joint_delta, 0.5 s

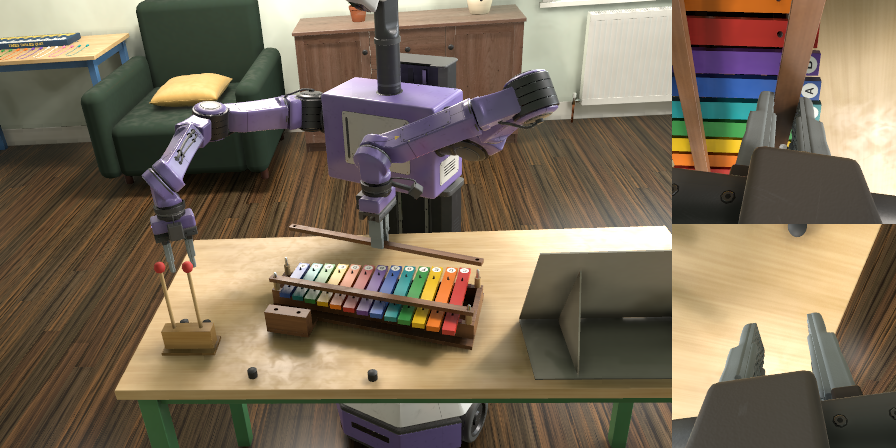R joints 100 35 78 67 -48 -99 7, 633 -230 128, 5 6 -100, 81 -58 1, 37. L joints 143 44 46 129 -39 -80 6, 376 155 157, 0 0 -100, -99 -13 0, 17. Torso joints 657. Base. Camera 1467 859 913, -70 -53 -48, -57 82 -8

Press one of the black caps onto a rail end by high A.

R415383514411414659552500 L467458472497441575627493 T501 B500500500
